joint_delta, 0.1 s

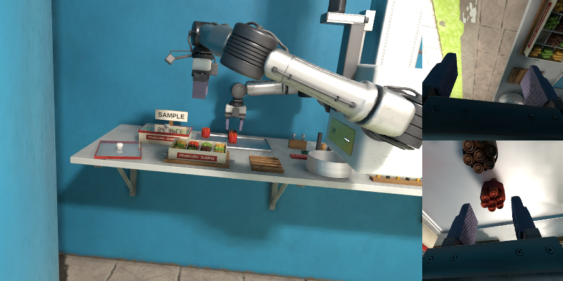R joints 66 93 -74 101 90 -82 99, 378 -595 80, 0 0 -100, -100 1 0, 51. L joints 109 4 -89 77 108 -96 74, 513 -71 286, 0 0 -100, 0 -100 0, 94. Torso joints 279. Base. Camera 443 997 407, 2 -97 -24, -100 -4 8

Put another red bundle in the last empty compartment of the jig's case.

R490496492498496518503500 B500500500
